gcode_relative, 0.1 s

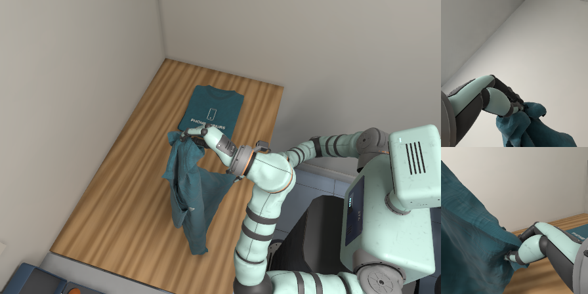R 487 -55 1061, 47 74 -49, 87 -48 11, 0, tips 13 29 106, 18 41 105, 4 42 107. L 565 110 1520, 87 -9 -49, -49 5 -87, 0, tips 12 -33 105, 18 -41 105, 4 -43 106. Base. Camera 412 463 2061, 12 -54 -83, -96 -29 5

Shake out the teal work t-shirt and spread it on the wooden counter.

T1 G91 G1 X1.3 Y-14.8 Z13.5 A-1.8 B-0.8 C1.1 S0.0
T2 G91 G1 X0.4 Y3.6 Z-1.2 A0.0 B-0.1 C-0.7 S0.0
